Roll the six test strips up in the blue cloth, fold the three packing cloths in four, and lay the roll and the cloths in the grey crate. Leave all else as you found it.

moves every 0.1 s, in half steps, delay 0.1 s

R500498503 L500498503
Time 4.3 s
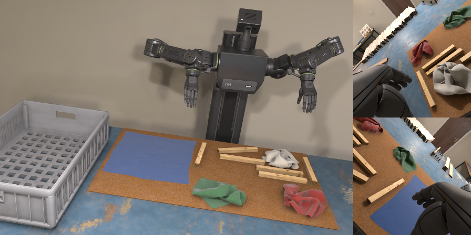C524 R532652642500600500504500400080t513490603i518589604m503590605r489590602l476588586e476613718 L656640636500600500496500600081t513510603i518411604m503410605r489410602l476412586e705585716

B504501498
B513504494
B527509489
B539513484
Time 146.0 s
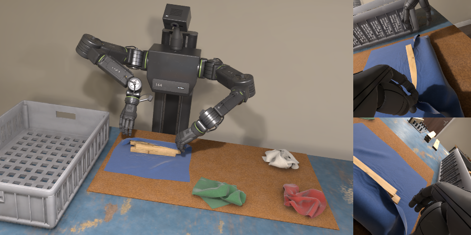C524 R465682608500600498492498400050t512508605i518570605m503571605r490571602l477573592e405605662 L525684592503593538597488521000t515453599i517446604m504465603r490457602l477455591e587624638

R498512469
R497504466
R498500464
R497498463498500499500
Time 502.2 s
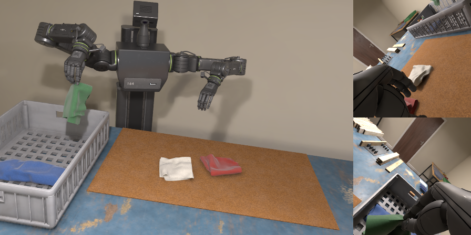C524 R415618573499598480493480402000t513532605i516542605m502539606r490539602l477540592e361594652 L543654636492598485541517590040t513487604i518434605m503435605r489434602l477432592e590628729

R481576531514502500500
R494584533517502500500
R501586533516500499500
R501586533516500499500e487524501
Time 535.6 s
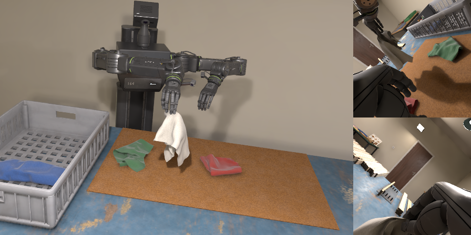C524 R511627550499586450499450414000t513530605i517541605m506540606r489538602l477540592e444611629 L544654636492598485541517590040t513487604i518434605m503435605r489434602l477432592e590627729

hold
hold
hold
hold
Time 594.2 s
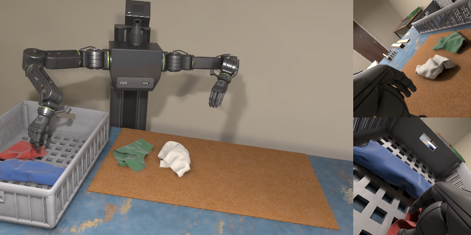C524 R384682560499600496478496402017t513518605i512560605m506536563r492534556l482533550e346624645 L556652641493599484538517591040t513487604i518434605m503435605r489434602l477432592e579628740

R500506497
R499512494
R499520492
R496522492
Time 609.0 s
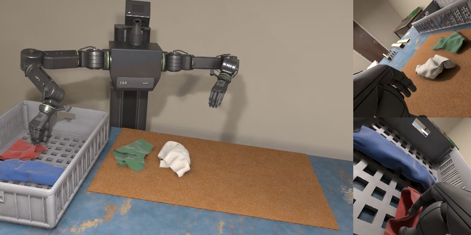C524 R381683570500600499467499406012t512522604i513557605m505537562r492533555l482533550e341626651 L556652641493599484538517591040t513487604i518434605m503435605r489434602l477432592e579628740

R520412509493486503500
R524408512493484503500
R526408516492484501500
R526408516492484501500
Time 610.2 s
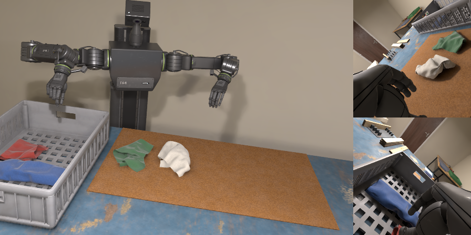C524 R400642576499599486495486401012t512522604i513557605m505537562r492533555l482533550e341616652 L556652641493599484538517591040t513487604i518434605m503435605r489434602l477432592e579628740

R595490508500488500500e549442466
R592494509498488499500e550440471
R586492507498490499500e551446473
R577494505498490499500e548460473
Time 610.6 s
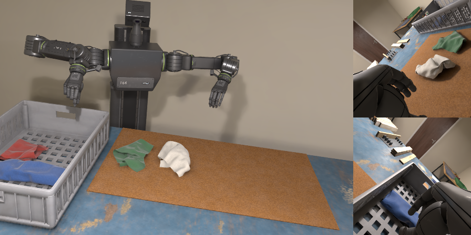C524 R417640577500599486503486401012t512522604i513557605m505537562r492533555l482533550e349608646 L556652641493599484538517591040t513487604i518434605m503435605r489434602l477432592e579628740

R568494504501490498500
R557496503501492498500
R547496504501494498500
R534498504500496500500
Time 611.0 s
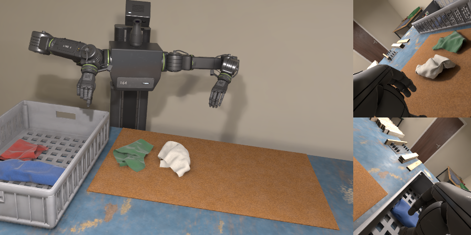C524 R428639577501599486508486401012t512522604i513557605m505537562r492533555l482533550e357602641 L556652641493599484538517591040t513487604i518434605m503435605r489434602l477432592e579628740

R524496505
R512498504498498499500
hold
hold
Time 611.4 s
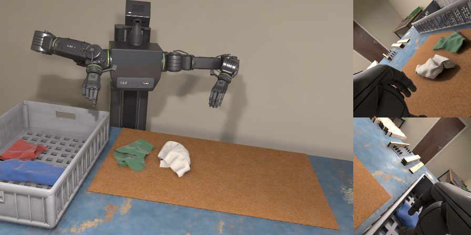C524 R433639578501599486509486401012t512522604i513557605m505537562r492533555l482533550e360600639 L556652641493599484538517591040t513487604i518434605m503435605r489434602l477432592e579628740

hold
R499498502
hold
Rt500498501i500503501m500500501
Rt500486502i500517500m499502508r500500505l500500501
Rt498468498i501535494m498523529r499508525l500500513
Rt500457489i503544486m497555532r496539541l497517534
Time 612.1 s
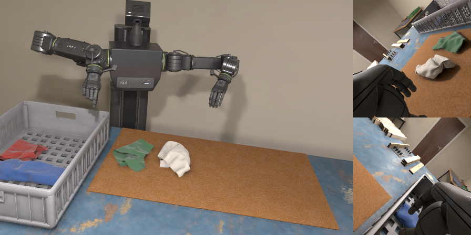C524 R433639577501599486509486401018t512518605i513562606m505537565r492533556l482533550e360601639 L556652641493599484538517591040t513487604i518434605m503435605r489434602l477432592e579628740

Rt499462484i504535485m499567517r498567530l493552532
Rt500476486i504520489m500549501r499563509l491570506
Rt501490492l494554486
Rt502497496m500510496r501515494l499522486
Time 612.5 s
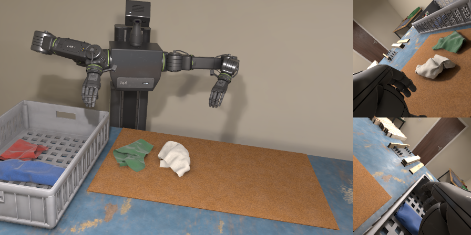C524 R433639577501599486509486401080t511472593i516607591m503601595r489592597l475580588e360601639 L556652641493599484538517591040t513487604i518434605m503435605r489434602l477432592e579628740

Rt501499498r500509495l501506493
B500502499
Rl500503496 B502509495
Rl499503496 B504519490
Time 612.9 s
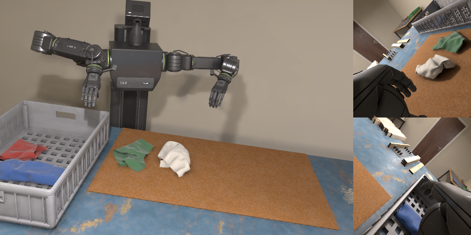C524 R433639578501599486509486401080t513469589i518610590m503611591r489610589l475603573e361601639 L556652641493599484538517591040t513487604i518434605m503435605r489434602l477432592e580628740

Rr500501499 B507529485
B509538480
B512547475
B513554471
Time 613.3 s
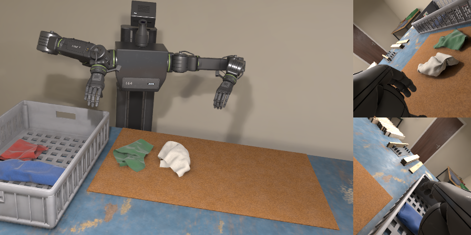C524 R437639579501599486505486401080t513469589i518610590m503611591r489611588l474604571e368601643 L563651637493599485541517590040t513487604i518434605m503435605r489434602l477432592e591628736

B515560468
B516564465
B517567463
B517569463
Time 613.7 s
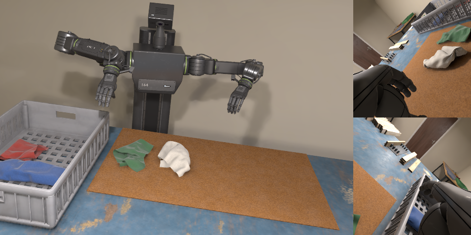C524 R449639581500599486496486401080t513469589i518610590m503611591r489611587l474605571e385601651 L579651628491599485549517585040t513487604i518434605m503435605r489434602l477432592e616628723

B518569463
B517567464
B516564465
B515560468
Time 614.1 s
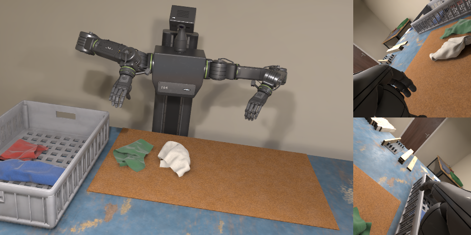C524 R463639581498599486486486402080t513469589i518610590m503611591r489611587l474605571e407601658 L598652615490598486558517580040t513487604i518434605m503435605r489434602l477432592e643628705

B514554471
B511546475
B509538479
B507529484
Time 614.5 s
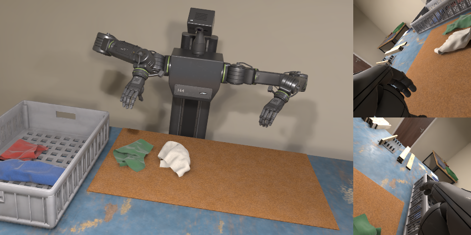C524 R474639581497599486478486404080t513469589i518610590m503611591r489611587l474605571e424601663 L611652602488598487564517575040t513487604i518434605m503435605r489434602l477432592e664628689

B505520490
B502510496
hold
hold
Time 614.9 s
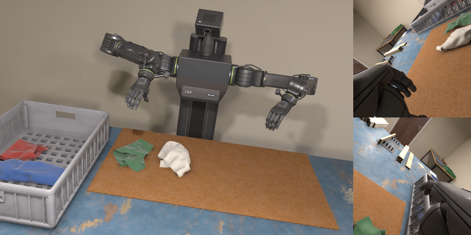C524 R478639580496599486475486404080t513469589i518610590m503611591r489611587l474605571e431601664 L616652597488599488567517572040t513487604i518434605m503435605r489434602l477432592e672628682

hold
hold
hold
R499502502t500504504i500496504m500495504r500495504l502496505 L490502497500498500500t500499500i500501500m500501500r500501500l500501500
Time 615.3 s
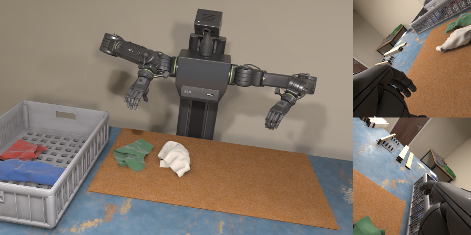C524 R478639581496599486475486404080t513469589i518610590m503611591r489611587l474605571e431601663 L615651598488599488567517572040t513487604i518434605m503435605r489434602l477432592e672628683

R498504503500498500500t500509508i500490508m500489508r500490508l502491509 L473502493500496500500
R496510502500494500500t500511509i500488509m500487509r500488509l502489510 L452506485501494498500
R497514500503492500500t500509506i500487508m500488508r500488508l501489509 L435510478502490497500
R497518498503492500500t500505503i500487507m500488507r500488507l500490508 L418514471504488498500
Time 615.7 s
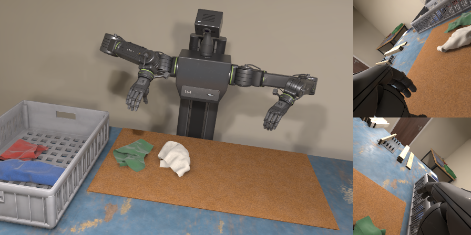C524 R478640581496599486476486404080t513476596i518601597m503601598r489602595l476596579e431601664 L612652596488599488565517574038t513486604i518435605m503435605r489434602l477433592e671628680

R497522498503490500500t500504502i500488506m500488505r500488505l500490507 L405516465504486498500
R497526498503488500500t500505503i500490504m500488503r500489503l500491505 L399518463504486498500
R497530498503486500500t500506504i500491502m500489501r500490501l501493504 L396518463504484498500
R495532497503484500500t500507504i500490501m500488500r500488500l501492503 L396518463502484497500e450484401
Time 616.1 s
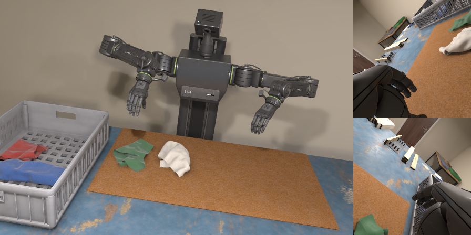C524 R477643580497599488482488403080t513484600i517587605m503586605r489587602l476584588e430603664 L597655590491599490560513579038t513486604i518435605m503436605r489435602l477433592e667627666

R495534497503482500500t500508503i500488500m500489500r500487500l500497501 L396518463502484497500e441486400
R495536497504482501500t500512502i500489500m500488500r500487500l500494502 L396518463502484497500e433488401
R495538497504482501500t500510501i500490500m500489500r500489500l500491501 L396518463504484498500e428494405
R495536497503484500500t500512500i500496500m500495500r500495500 L399520463504484498500e417492409
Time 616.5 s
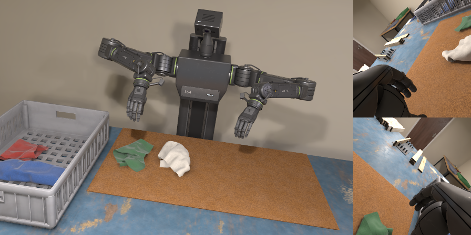C524 R477649579498599490491490401066t513493604i517572606m503572606r490572602l477577591e429606664 L580659584494599492552510585038t513486604i518435605m503436605r489435602l477433592e658624649

R495534497503484500500t500511500i500496500m500496500r500497500l500494500e497516498 L399520463504484498500
R497532498503484500500t500511500i500497500l500497500 L399518463502484497500
R498528496503486500500t500502500i500498500 L397516462502484497500
R500528497503486500500t500505500i500495499m500498499r500499500 L399522463504484498500
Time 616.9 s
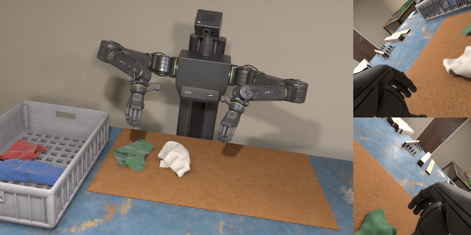C524 R476656578499600492501492400045t513508605i517566606m503565606r490566602l477567592e428609664 L562662577496600494544507589038t513486604i518435605m503436605r489435602l477433592e643622634

R500526497503488500500i500499500m500500499 L400524461504484498500
R498524499503488500500t500505500m500501500 L404530459504484498500
R498522499503490500500i500499500m500500501 L410536458504484498500
R498518499503490500500i500501500m500500501 L418542459503486500500
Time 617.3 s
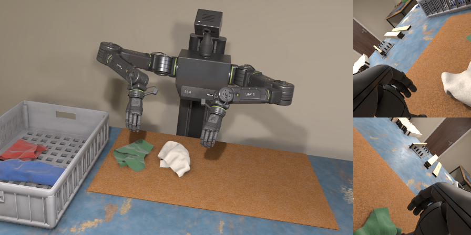C524 R476661577500600494509494401039t513512605i517564605m503564605r490565602l477567592e427611663 L545666570498600497536504593038t513486604i518435605m503436605r489435602l477433592e624623623

R500516500503492500500 L428544459501486498500
R500514500502492501500i500501500 L441544463501488498500
R500512500502494501500 L452540468501488498500
R502510501500494500500 L461534475502490501500
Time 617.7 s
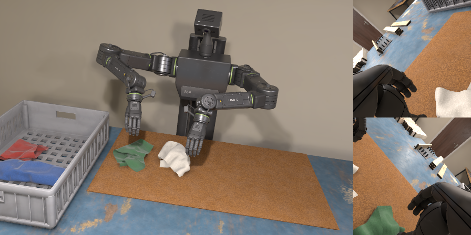C524 R475664577500600496514496401038t513514605i517565605m503564606r490565602l477567592e427613663 L531674563500600499528501596038t513486604i518435605m503436605r489435602l477433592e607627618

R503510500501494498500 L469528478500492500500
L478520482500494500500
R502504501 L485516487
R502502501
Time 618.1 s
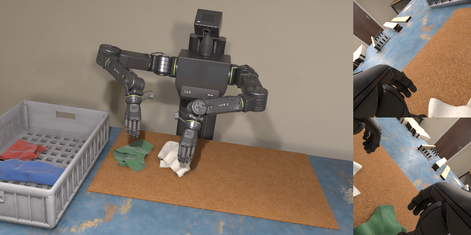C524 R475666576501600496518496402038t513514605i517564605m503564606r490565602l477567592e427614662 L524679559500600500523500597038t513486604i518435605m503436605r489435602l477433592e598630617

hold
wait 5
L503498502
hold
hold
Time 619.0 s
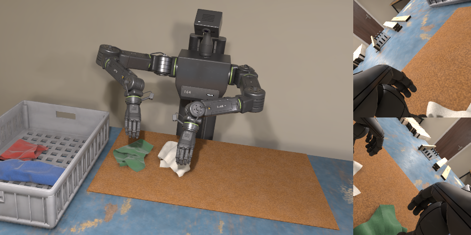C524 R475667576501600496518496402038t513514605i517564605m503564606r490565602l477567592e427614662 L523680558500600500522500598038t513486604i518435605m503436605r489435602l477433592e596631617

L501508498
L498518496
L495530494e484512501
L495536494
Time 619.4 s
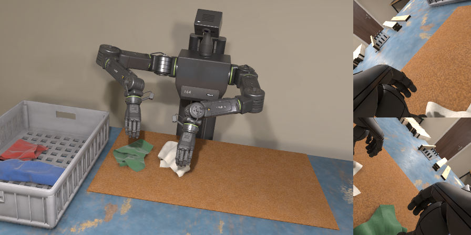C524 R475667576501600496518496402038t513514605i517564605m503564606r490565602l477567592e427614662 L523682557500600500522500598038t513486604i518435605m503436605r489435602l477433592e596632617

L496540495
L498542496
L500542500
L502538501
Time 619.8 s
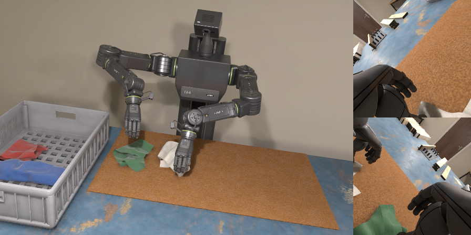C524 R475667576501600496518496402038t513514605i517564605m503564606r490565602l477567592e427614662 L522689556500600500522500598038t513486604i518435605m503436605r489435602l477433592e593635617

L502532501
L502524501
hold
hold
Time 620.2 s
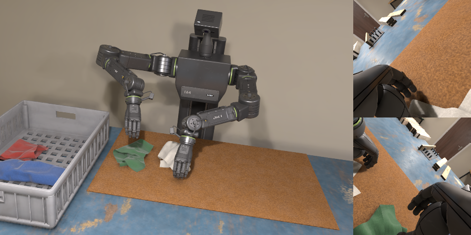C524 R475667576501600496518496402038t513514605i517564605m503564606r490565602l477567592e427614662 L522695556500600500522500598038t513486604i518435605m503436605r489435602l477433592e592638618

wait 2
Lt500496500i500504500m500505500r500505500l500504500
L502500504t500495500l500505500
Li500504500m500505500r500506500
Lt500496500i500504500m500505500r500506500l500505500
